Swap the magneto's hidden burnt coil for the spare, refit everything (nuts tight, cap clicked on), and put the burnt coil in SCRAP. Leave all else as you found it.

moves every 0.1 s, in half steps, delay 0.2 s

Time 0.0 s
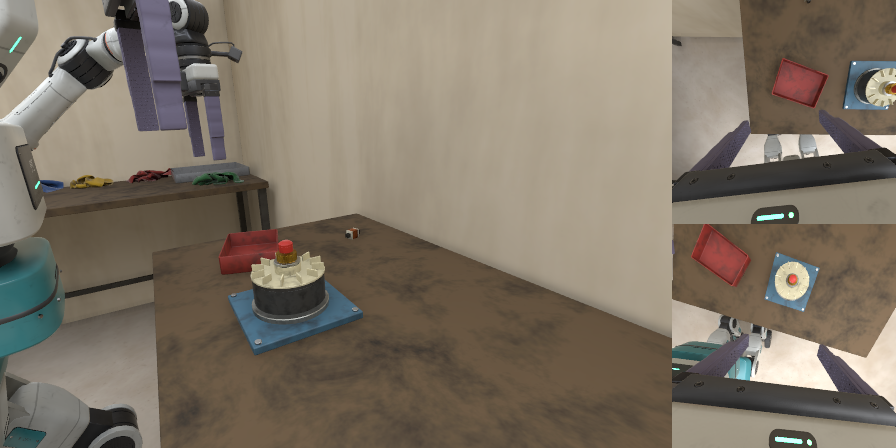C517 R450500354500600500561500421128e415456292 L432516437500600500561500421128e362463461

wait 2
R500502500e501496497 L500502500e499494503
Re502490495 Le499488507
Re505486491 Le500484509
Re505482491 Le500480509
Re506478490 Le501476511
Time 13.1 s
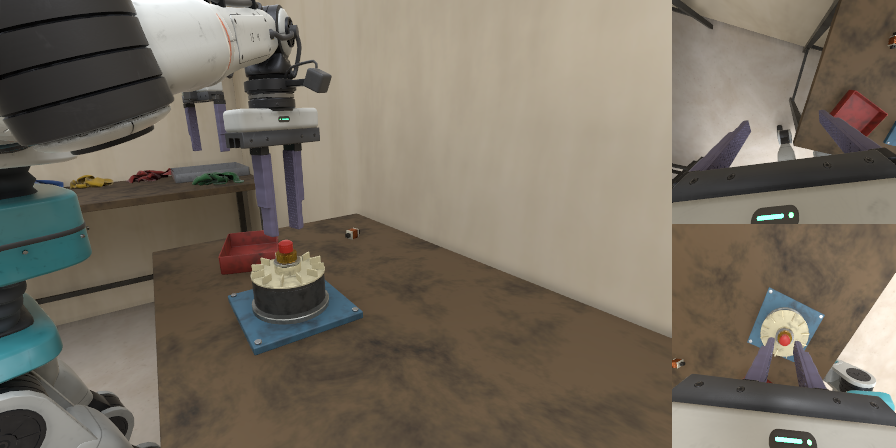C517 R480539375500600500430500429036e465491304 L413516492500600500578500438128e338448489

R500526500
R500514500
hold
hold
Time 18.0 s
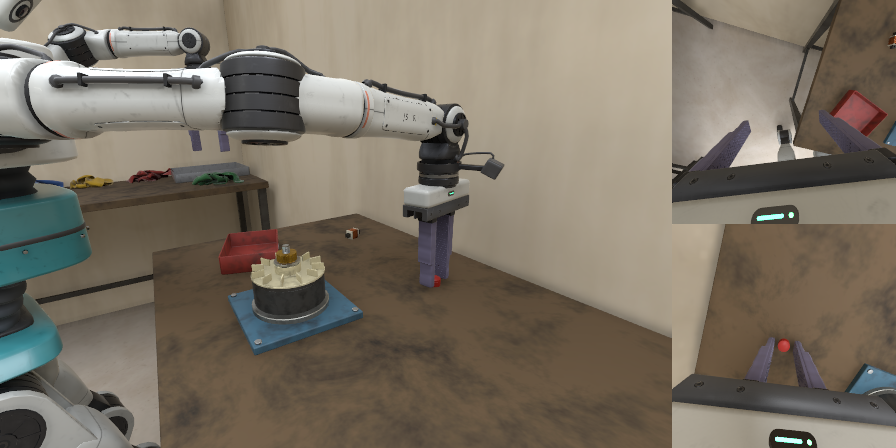C517 R542571391500600500426500433036e483494346 L413516492500600500578500438128e338448489

R443438484500514500500
R420456477500524500500
R409466474500532500500
R405468475501536502500
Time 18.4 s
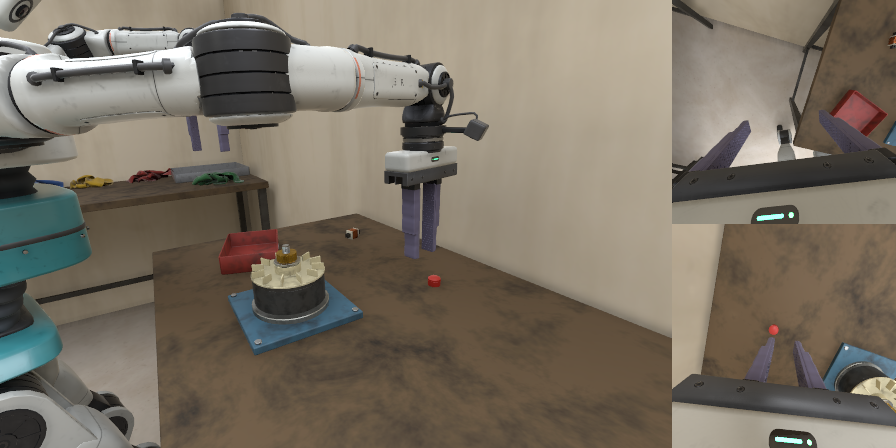C517 R533556389501600500421500438036e481490337 L413516492500600500578500438128e338448489

R403470476500538504500
R405470475500540504500
R405470475499540503500
R404468474499540503500
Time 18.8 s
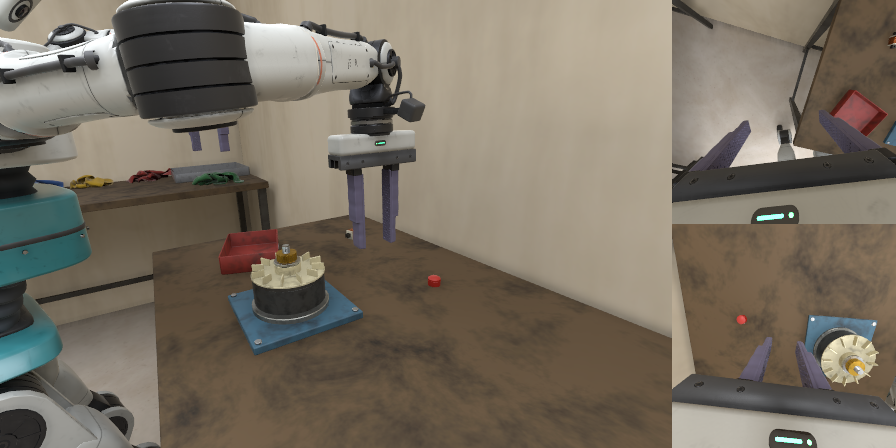C517 R512549384501600500407501462045e475489320 L413516492500600500578500438128e338448489

R405470475501536502500
R408472476501532502500
R415486477500526504500
R429506482500518504500
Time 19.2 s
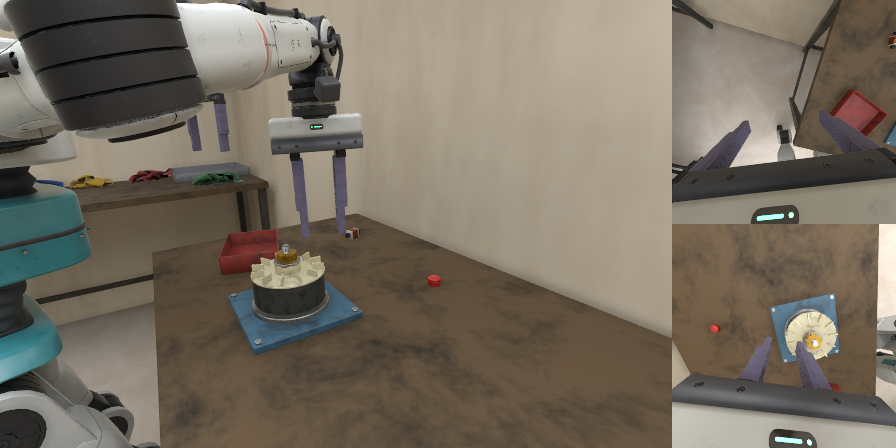C517 R492542378502600500401502489045e469490309 L413516492500600500578500438128e338448489

R460530491499510503500e485508483
R486546498e494510492 Le500504500
R498542501
R501528502501500502460
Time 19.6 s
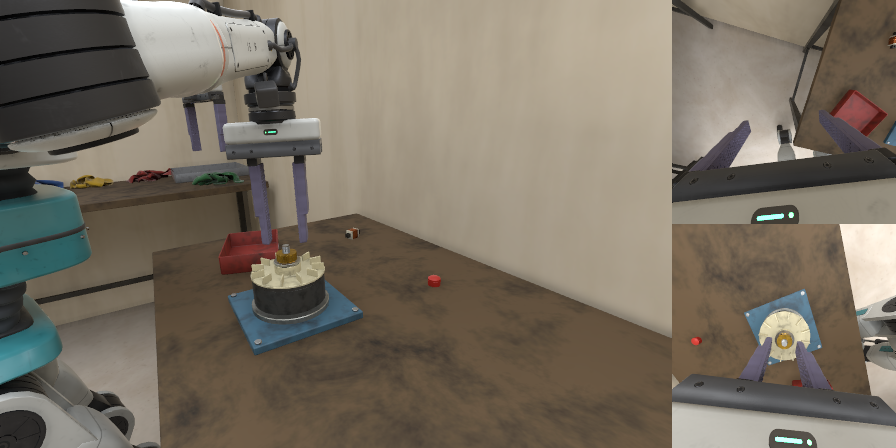C517 R480543375501600500400501501045e464491303 L413516492500600500578500438128e338449489

R500516500501500502460
R500504500500500500460
hold
R500500500
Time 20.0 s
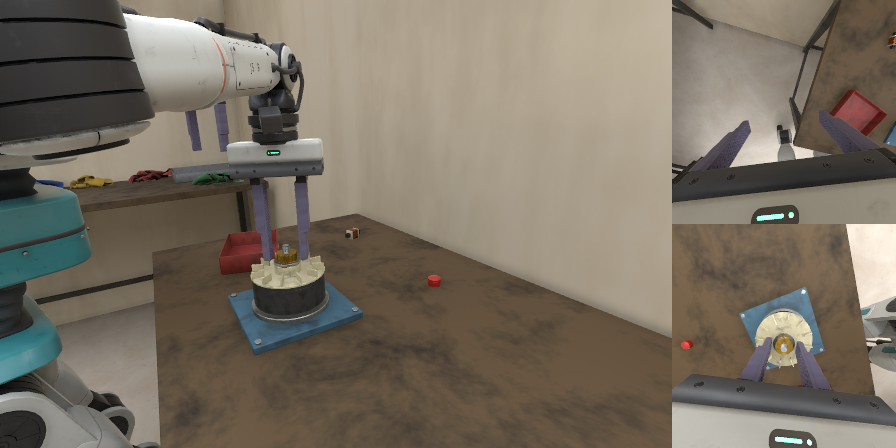C517 R480550375500600500400500501045e463491302 L413516492500600500578500438128e338449489

R500500500500500500470
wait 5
R500500500500454500500
R500500500500410500500
R500500500500394500500
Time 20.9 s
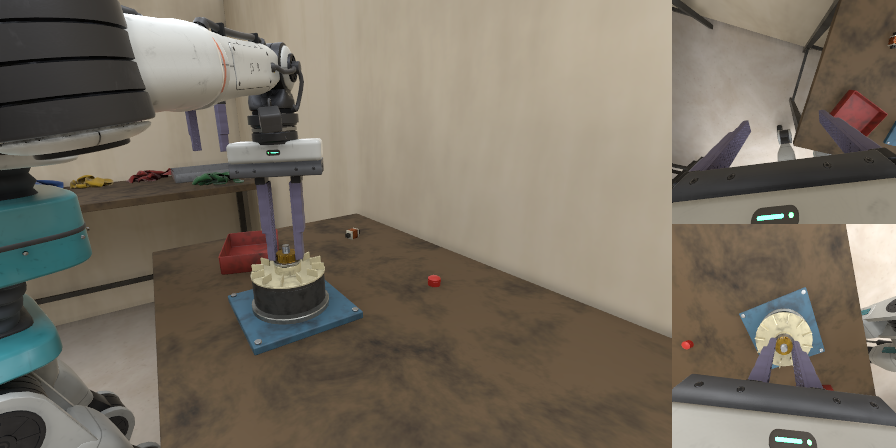C517 R480550375500600500400500501030e463491302 L413516492500600500578500438128e338449489

R500500500500390500500
R500500500500390500500
R500500500500392500500
R500500500500394500500
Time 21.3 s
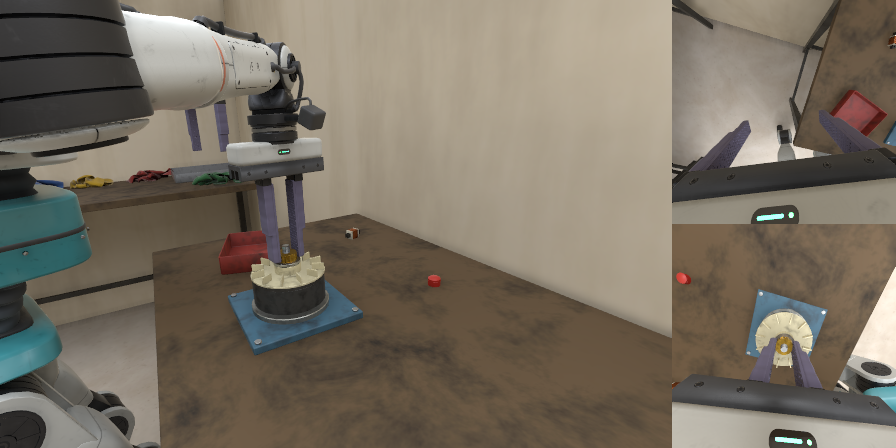C517 R480550375500600500419500442029e463491302 L413516492500600500578500438128e338449489

R500500500500394500500e501506502 Le501500502
R500500500500392500500 Le501492497
R500500500500392500500
R500500500500392500500
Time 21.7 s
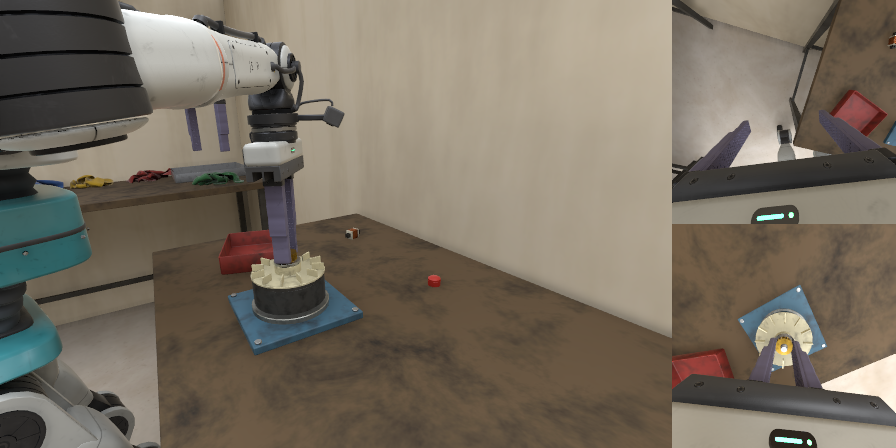C517 R480550375500600500497500400029e463491302 L413516492500600500578500438128e338449489

R500500500500392500500
R500500500500392500500
R500500500500394500500
R500500500500394500500e499504503
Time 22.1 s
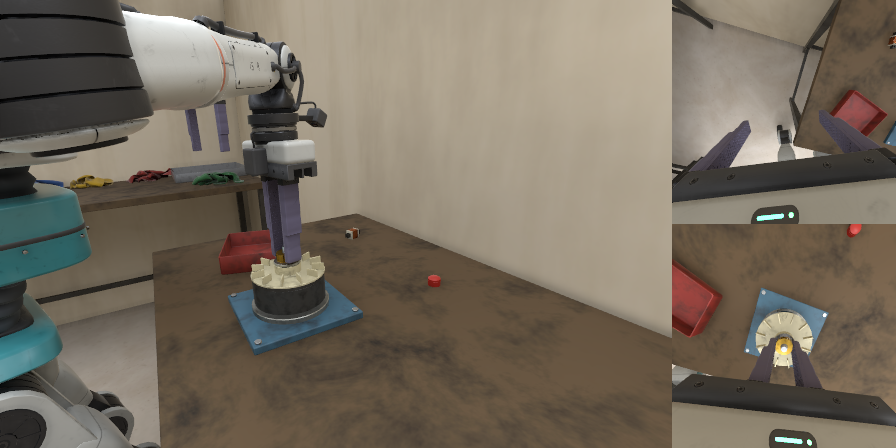C517 R480550375500600500571500430029e463491302 L413516492500600500578500438128e338448489

R500500500500392500500
R500500500500392500500
R500500500500392500500
R500500500500392500500
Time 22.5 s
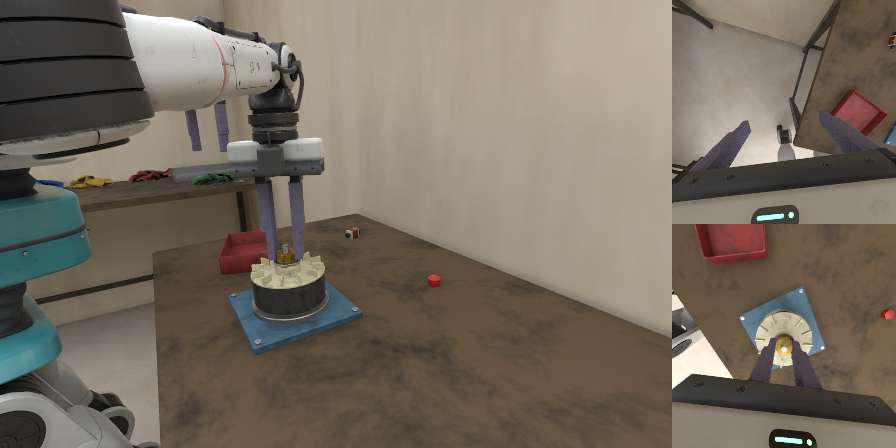C517 R480550375500600500600500493029e463491302 L413516492500600500578500438128e338448489

R500500500500392500500
R500500500500392500500e500506500 Le501500502
R500500500500394500500
R500500500500394500500
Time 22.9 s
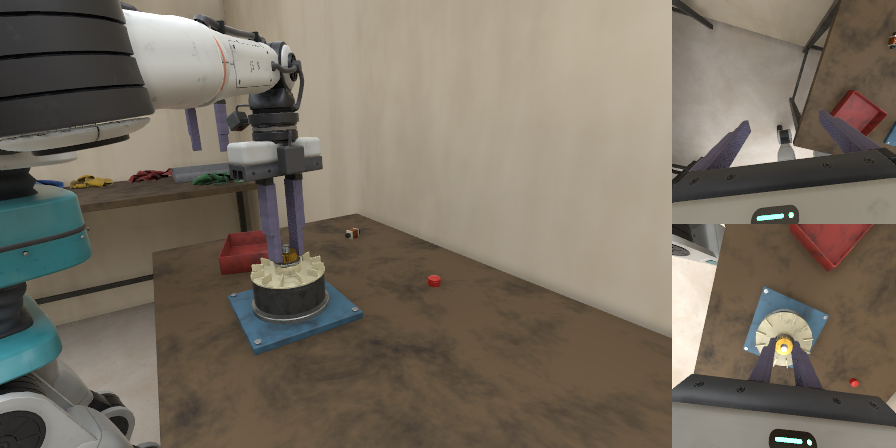C517 R480550375500600500566500575029e463491302 L413516492500600500578500438128e338448489

R500500500500392500500
R500500500500392500500
R500500500500392500500
R500500500500392500500
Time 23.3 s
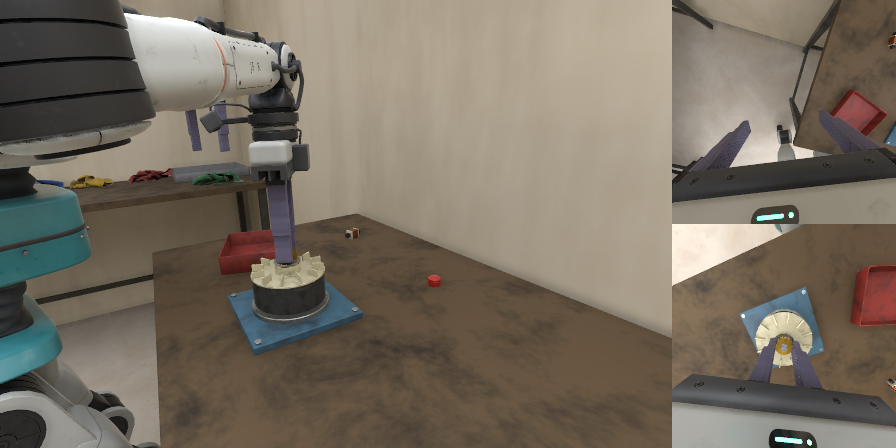C517 R480550375500600500491500600029e463491302 L413516492500600500578500438128e338448489

R500500500500400500513
R500500500500438500500
R500500500500488500500
R500500500500544500500e500508500 Le498500501
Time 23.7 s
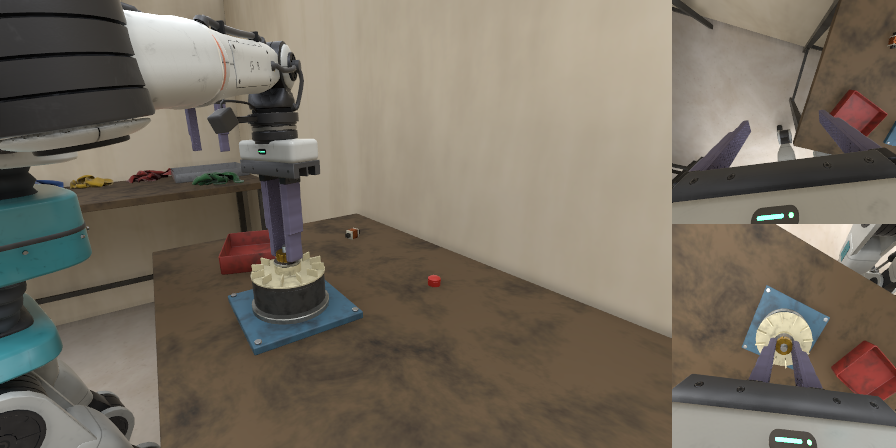C517 R480550375500600500428500570029e463491302 L413516492500600500578500438128e338448489

R500500500500588500500
R500500500500606500500
R500500500500610500500
R500500500500610500500
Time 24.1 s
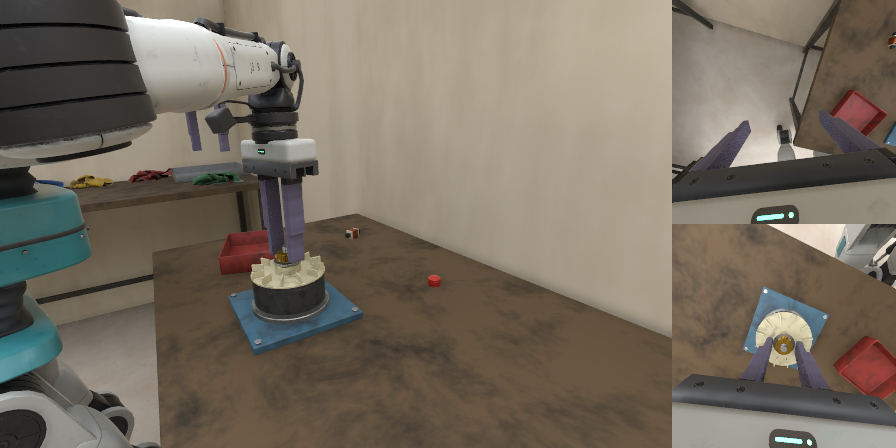C517 R480550375500600500441500580042e463492302 L413516492500600500578500438128e338448489

R500500500500610500500
R500500500500610500500
R500500500500610500500
R500500500500610500500
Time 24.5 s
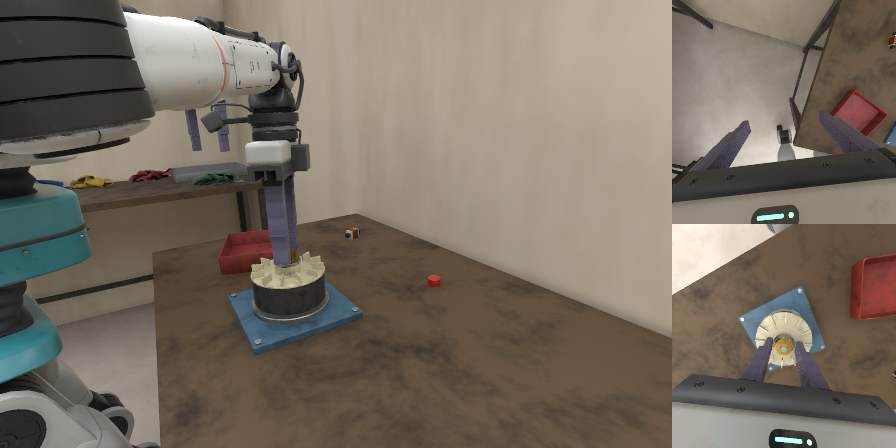C517 R480550375500600500520500598042e463491302 L413516492500600500578500438128e338448489

R500500500500608500500e500504500
R500500500500608500500
R500500500500610500500
R500500500500610500500
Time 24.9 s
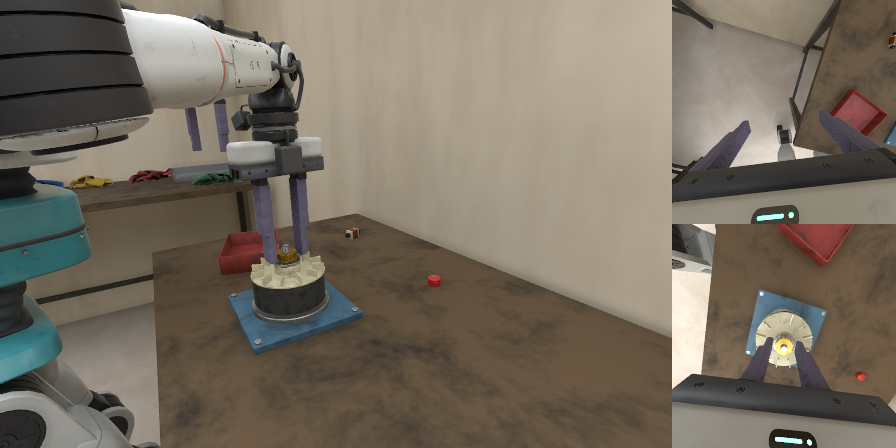C517 R480550375500600500586500552042e463491302 L413516492500600500578500438128e338448489

R500500500500610500500
R500500500500610500500
R500500500500610500500e501506502 Le501500502
R500500500500608500500
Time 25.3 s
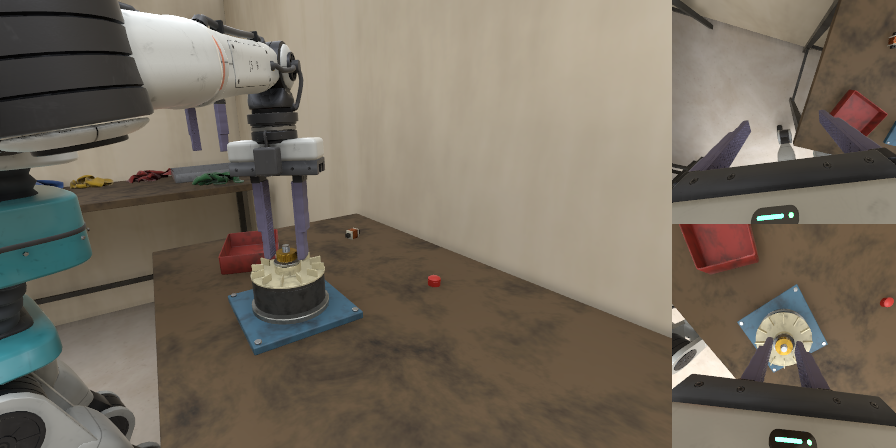C517 R480550375500600500596500471042e463491302 L413516492500600500578500438128e338449489

R500500500500608500500
R500502500501610502500
R500500500501610502500
R500500500500610500500
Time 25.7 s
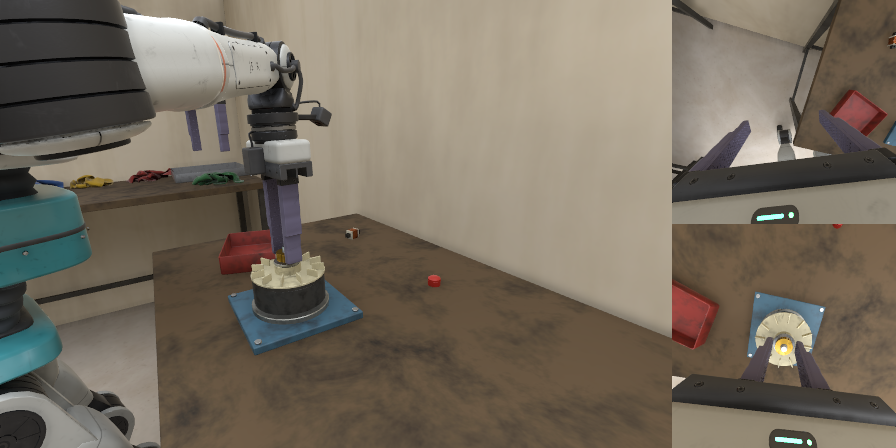C517 R480550375500600500544500410042e463491302 L413516492500600500578500438128e338449489

R500500500500610500500
R500500500500608500500
R500500500500608500500e500506500 Le501500502
R500500500500610500500
